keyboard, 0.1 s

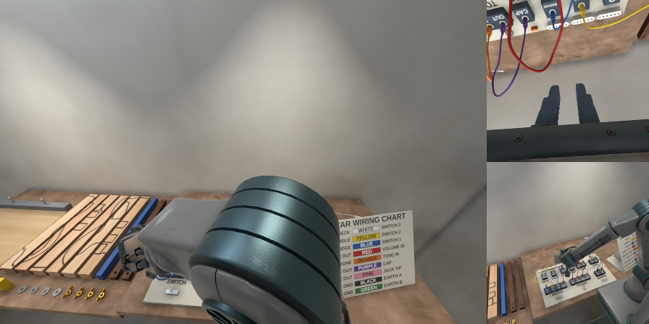R -198 493 367, 12 65 75, -98 -3 18, 21. Base. Camera 769, 0 53 85, 100 0 0

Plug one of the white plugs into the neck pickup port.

> d15 r14 w13 k1 e3
